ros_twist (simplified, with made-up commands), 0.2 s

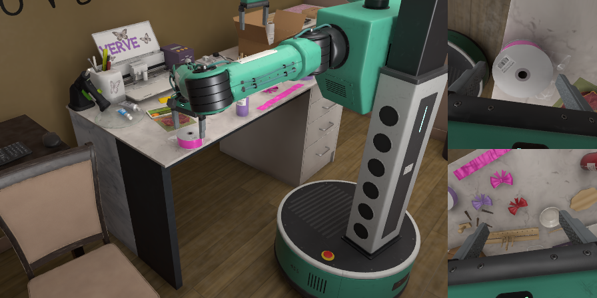R 575 60 974, 0 0 -100, 0 100 0, 110. L 351 525 725, 0 0 -100, 95 31 0, 110. Camera -682 1090 1385, 69 -48 -54, -58 -82 -1

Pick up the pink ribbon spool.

right_twist: {linear: {x: 0.000, y: 0.000, z: 0.000}, angular: {x: 0.00, y: 0.00, z: 0.00}}
right_gripper: {position: 0.110}
left_twist: {linear: {x: 0.008, y: -0.011, z: -0.012}, angular: {x: 0.00, y: 0.00, z: 0.00}}
left_gripper: {position: 0.110}
